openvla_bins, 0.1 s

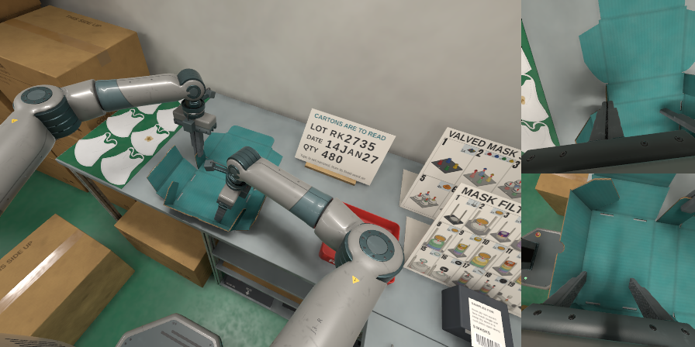R -117 104 829, -30 50 82, 36 -73 58, 99. L -222 -76 886, -10 67 74, 93 33 -17, 2. Base. Camera 750, 7 -60 -80

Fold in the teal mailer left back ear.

128 128 128 128 128 128 198 127 131 124 131 129 127 2 128 128 128
